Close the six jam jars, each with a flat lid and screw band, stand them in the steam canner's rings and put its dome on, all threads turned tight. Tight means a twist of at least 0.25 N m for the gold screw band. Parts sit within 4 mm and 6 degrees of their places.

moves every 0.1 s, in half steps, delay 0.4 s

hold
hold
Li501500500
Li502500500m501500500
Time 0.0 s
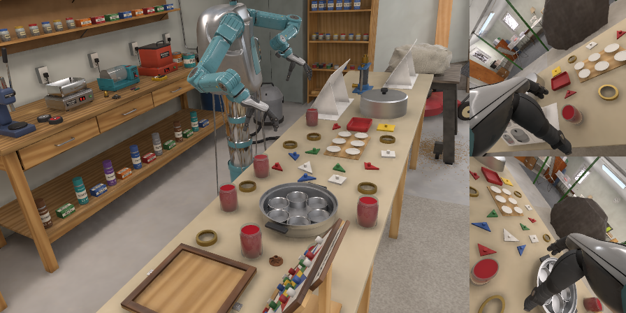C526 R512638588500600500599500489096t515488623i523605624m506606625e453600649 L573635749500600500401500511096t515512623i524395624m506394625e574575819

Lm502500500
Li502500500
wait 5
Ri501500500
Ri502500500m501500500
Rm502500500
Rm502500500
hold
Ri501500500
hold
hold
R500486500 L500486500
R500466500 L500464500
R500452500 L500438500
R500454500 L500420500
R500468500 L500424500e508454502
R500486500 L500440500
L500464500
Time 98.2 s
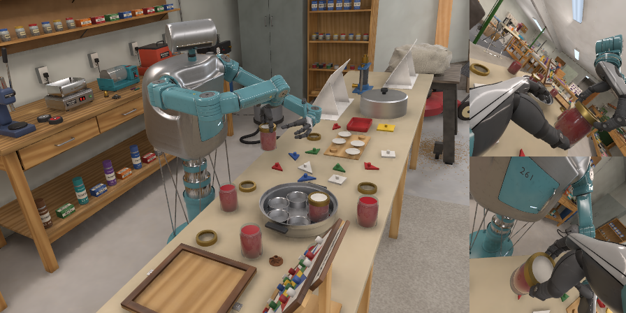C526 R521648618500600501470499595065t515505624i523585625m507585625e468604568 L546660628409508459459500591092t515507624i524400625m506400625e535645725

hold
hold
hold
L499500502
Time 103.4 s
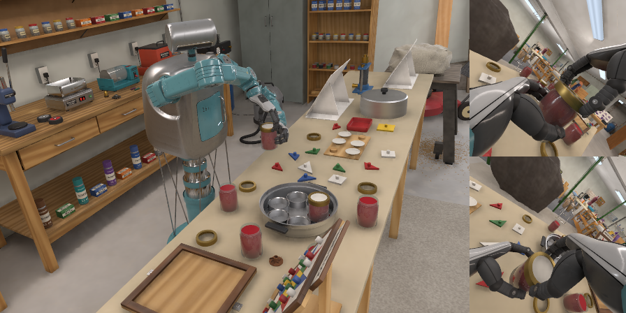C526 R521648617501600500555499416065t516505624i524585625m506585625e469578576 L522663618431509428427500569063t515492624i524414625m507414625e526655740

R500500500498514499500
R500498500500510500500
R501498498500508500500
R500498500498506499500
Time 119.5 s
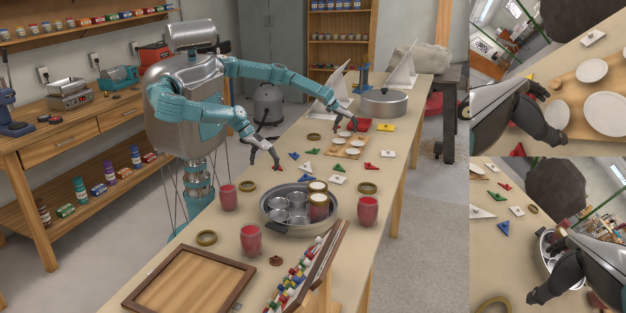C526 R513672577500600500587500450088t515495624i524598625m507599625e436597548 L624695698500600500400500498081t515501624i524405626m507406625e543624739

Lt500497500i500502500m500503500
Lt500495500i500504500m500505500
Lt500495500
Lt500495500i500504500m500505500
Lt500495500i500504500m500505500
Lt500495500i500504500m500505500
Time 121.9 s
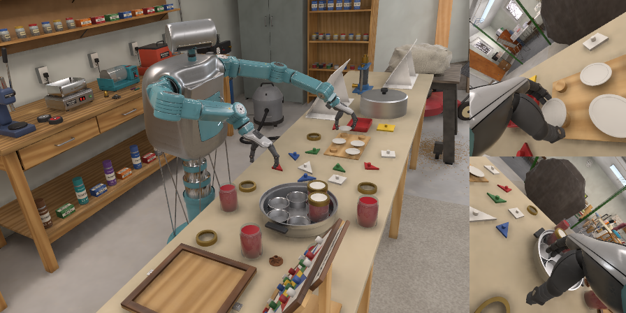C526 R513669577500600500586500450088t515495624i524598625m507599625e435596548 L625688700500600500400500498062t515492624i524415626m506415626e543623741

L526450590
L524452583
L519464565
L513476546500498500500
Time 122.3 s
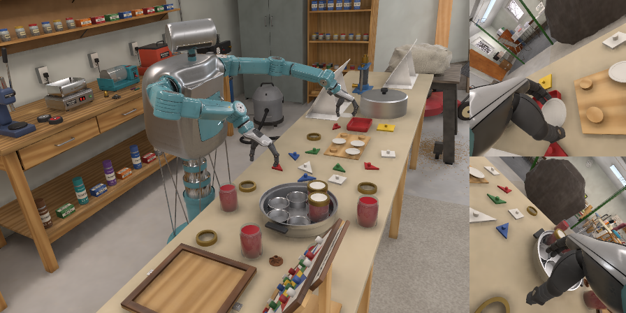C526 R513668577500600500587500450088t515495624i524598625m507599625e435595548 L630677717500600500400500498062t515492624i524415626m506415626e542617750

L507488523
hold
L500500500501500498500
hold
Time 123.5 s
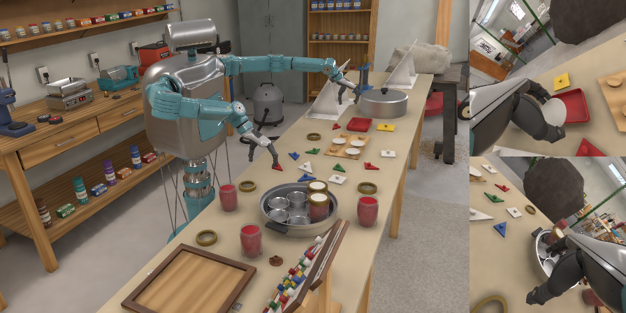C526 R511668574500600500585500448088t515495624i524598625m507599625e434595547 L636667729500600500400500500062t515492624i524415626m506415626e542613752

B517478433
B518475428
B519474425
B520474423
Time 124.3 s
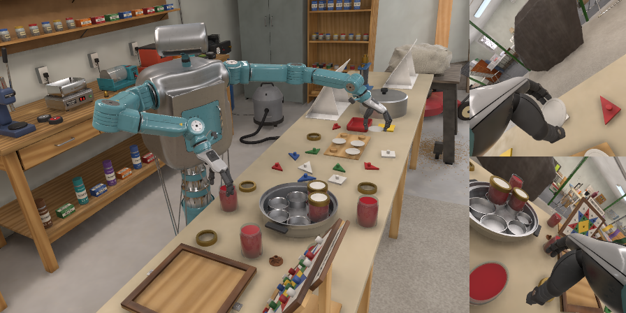C526 R468668529500600500561500421088t515495624i524598625m507599625e389595532 L640667629500600500407500536062t515492624i524415626m506415626e560613688

B515480440
B513483449
B511486458
B509490468
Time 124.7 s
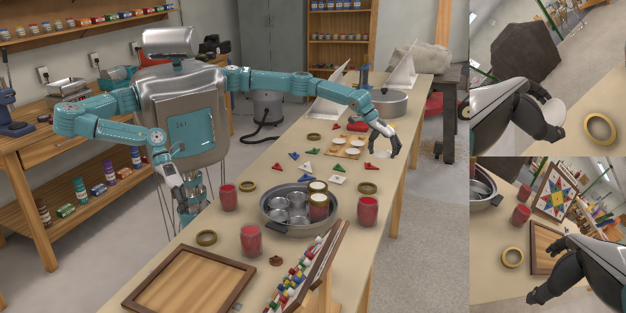C526 R434668509500600500542500409088t515495624i524598625m507599625e358595531 L624667568500600500417500556062t515492624i524415626m506415626e560613643

B506493478
B503497489
hold
hold
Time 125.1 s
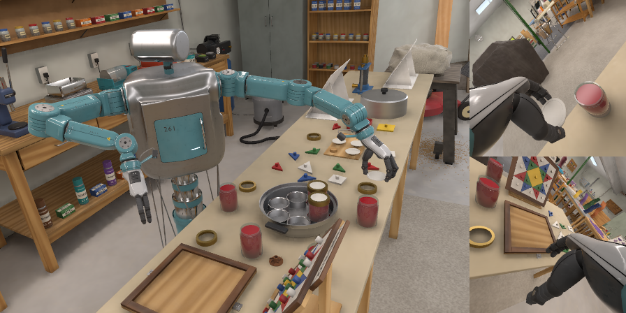C526 R408668501500600500527500404088t515495624i524598625m507599625e332595535 L605667528501600500427500568062t515492624i524415626m506415626e552613609

hold
hold
L503498499
L505498497
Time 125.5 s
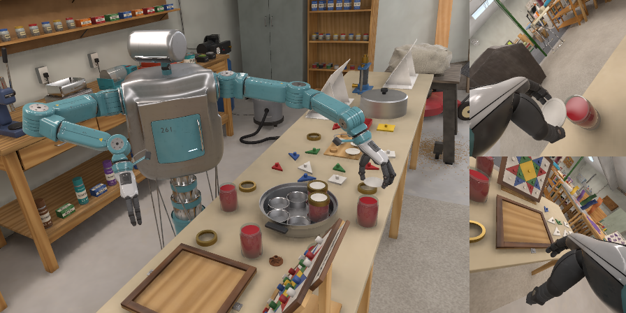C526 R405668501500600500525500403088t515495624i524598625m507599625e330595536 L603667524500600500428500570062t515492624i524415626m506415625e551613605

hold
L501500498
hold
hold
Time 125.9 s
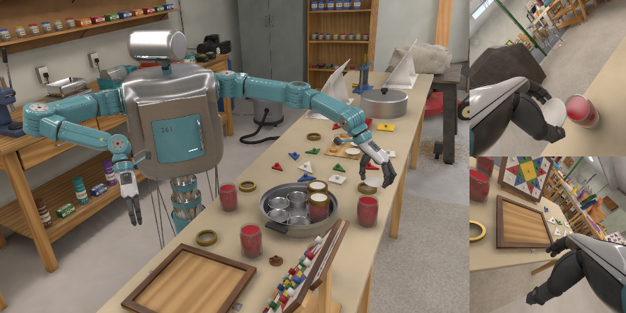C526 R405668501500600500525500403088t515495624i524598625m507599625e330595536 L603667524500600500428500570062t515492624i524415626m506415626e551613605

hold
L491510489
L481520479
L475526473502500501500
L476528471
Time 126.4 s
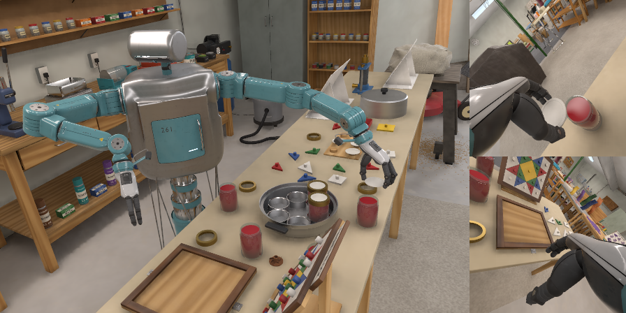C526 R405668501500600500525500403088t515495624i524598625m507599625e330595536 L604667524500600500428500570062t515492624i524415626m506415626e551613604

L478526476
L483524482
L491520489
L496518494
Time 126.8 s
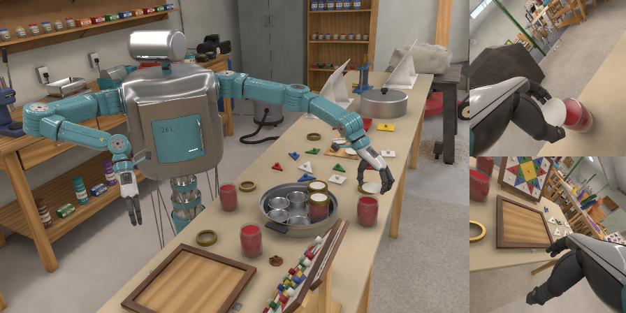C526 R405668501500600500525500403088t515495624i524598625m507599625e330595536 L600671520500600500428500570062t515492624i524415626m506415625e549614601

L497516497
L498516499
L500510500
hold
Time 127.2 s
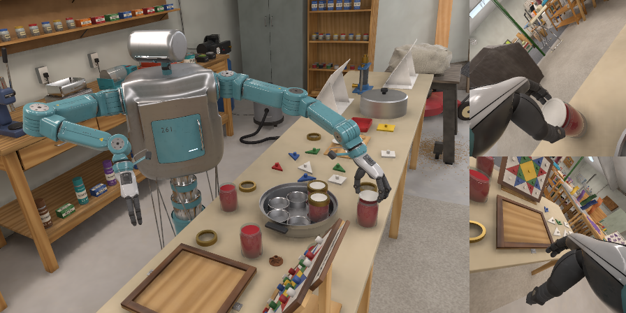C526 R405668501500600500525500403088t515495624i524598625m507599625e330595536 L597676516500600501428500570062t515492624i524415626m506415626e546617597

hold
Lt499498500m500501500
Lt500499500
Lt500501500i500499500m500499500
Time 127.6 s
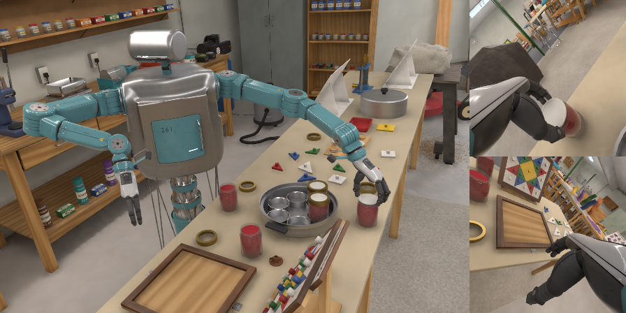C526 R405668501500600500525500403088t515495624i524598625m507599625e330595536 L596678516500600501428500570062t515492624i524415626m506415626e546618596

Lt500502500i500498500
Lt500502500i500497500m500497500
Lt500503500i500497500m500497500
Lt500506500i500494500m500494500
Lm500495500
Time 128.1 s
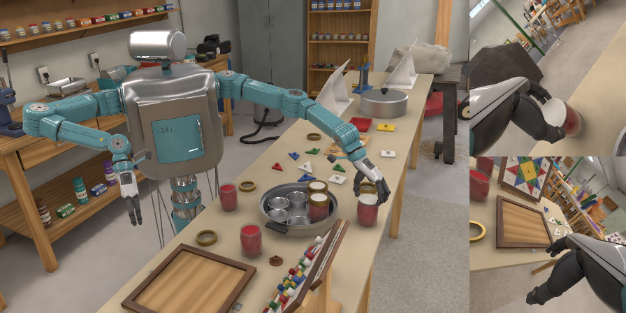C526 R405668501500600500525500403088t515495624i524598625m507599625e330595536 L596678516500600501428500570064t515493624i524414626m506414626e546618596

hold
Lt500501500
R499500497 L500496500
R487498483500504500500 L500478500
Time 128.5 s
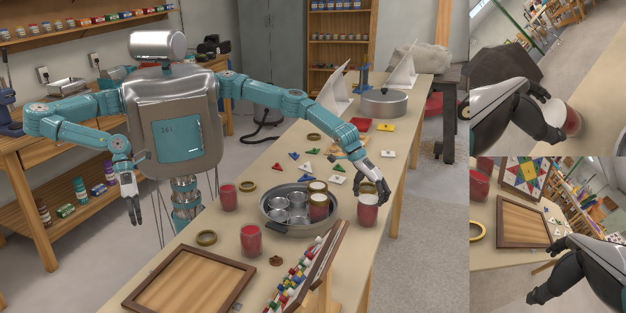C526 R405668501500600500525500403088t515495624i524598625m507599625e330595536 L596678516500600500428500570072t515497624i524410626m506410626e546618596

R472496464500510500500 L496458501
R457494444500514500500 L475450507
R447494430500518500500 L451454516
R439494422500520500500e487496508 L423470524
R436494417500520500500 L402484530
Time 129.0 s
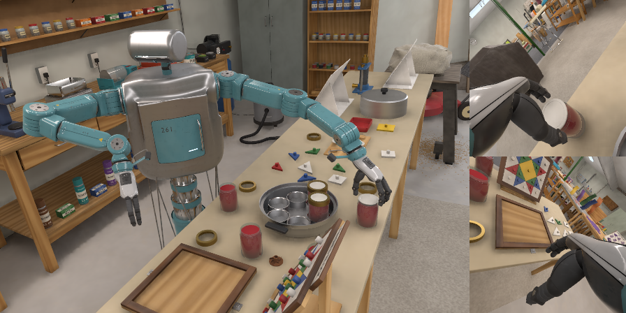C526 R404668499500600500524500403088t515495624i524598625m507599625e330595536 L597677516500600501428500570077t515499624i524408626m506408626e546617597

R437492415498520499500 L393492533e520486550
R436492417498520499500 L391492532
R436492417500520500500 L389492532
R436494417499520502500 L388494534501500503500
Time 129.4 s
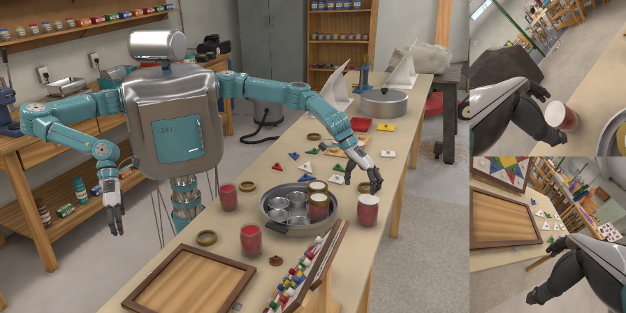C526 R392666483500600501510501401088t515495624i524598625m507599625e326595538 L585667520501600500428500570077t515499624i524408626m506408626e553613610

R436492417497522501500 L391494532
R436492419498522499500e526502485 L391492532
R441494422498520499500 L395492532
R445492428497516501500 L403492528e497496484
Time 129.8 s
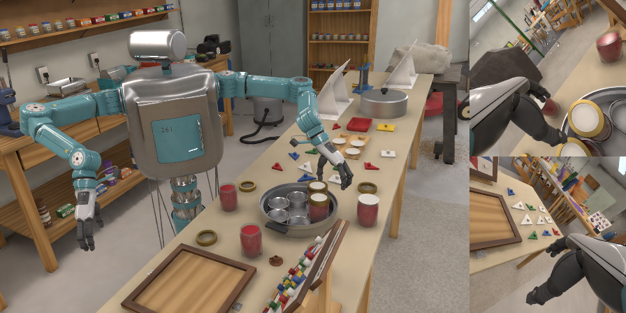C526 R379665466500600501496501400088t515495624i524598625m507599625e327596537 L562665526501600500428501570077t515499624i524408626m506408626e555611617

R459494443499514502500 L422494521
R470496461500510500500 L445496514
R485500481 L470500507
R496500492497502501500
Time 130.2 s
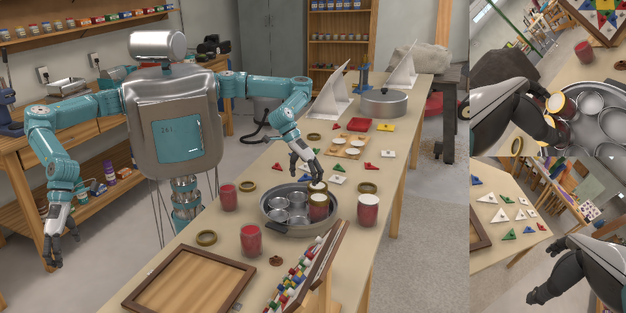C526 R367664451501600501483501402088t515495624i524598625m507599625e332597535 L543664532501600499428501569077t515499624i524408626m506408626e555612617

hold
hold
hold
B499501503
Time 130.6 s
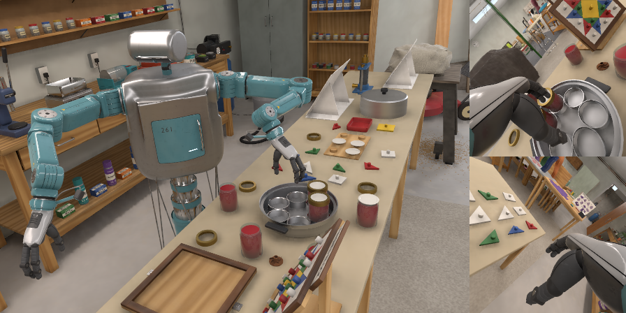C526 R360663442501600501476501403088t515495624i524598625m507599625e338599532 L530663536500600500428500569077t515499624i524408626m506408626e554611614

B499503512
B498506525
B496509537
B494511548
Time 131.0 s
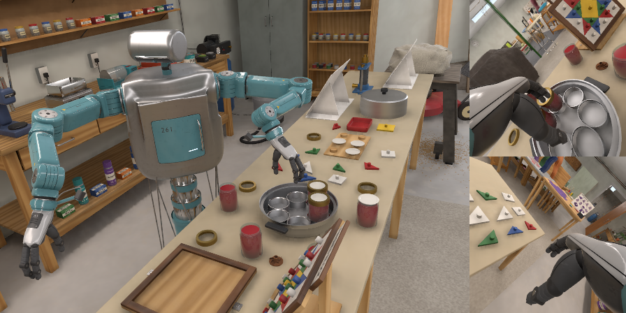C526 R361663442500600500475500403088t515495624i524598625m507599625e338599532 L530663536500600500428500569077t515499624i524408626m506408626e554611614

B493513558
R499500502 B492515566
B492516571
B491516573
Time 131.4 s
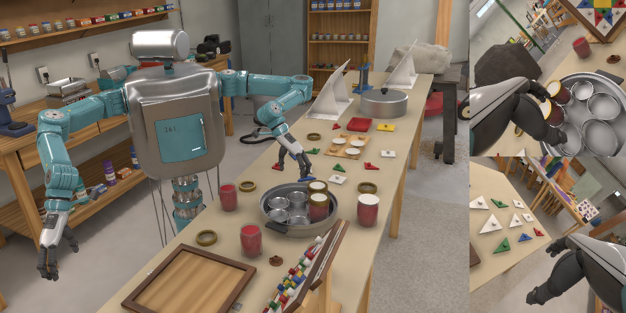C526 R376663440500600500482500402088t515495624i524598625m507599625e347599528 L539663545500600500423500564077t515499624i524408626m506408626e557611625

B491516574
B491516573
B492516569
B493514563
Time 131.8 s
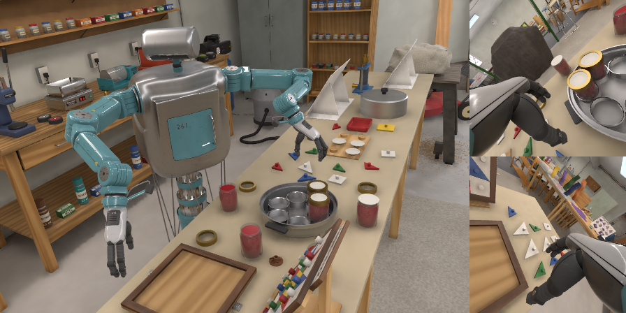C526 R426663441500600500504500400088t515495624i524598625m507599625e382599520 L562663580500600500411500546077t515499624i524408626m506408626e561611667

B494512555
B495510545
L498500499500500500500 B496508533
B497505520
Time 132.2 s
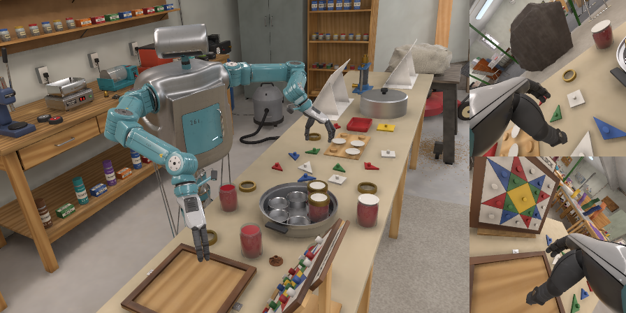C526 R468663451500600500524500403088t515495624i524598625m507599625e406599520 L574663614500600500404500528077t515499624i524408626m506408626e558611694

B499502509
B501502508
B501504517
B501507531
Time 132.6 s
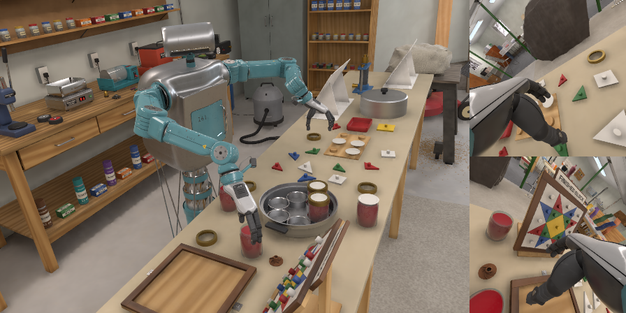C526 R497663464500600500537500407088t515495624i524598625m507599625e426599522 L579663640500600500401500514077t515499624i524408626m506408626e552611717

B502511544
B503514554
B503516562
B502517569
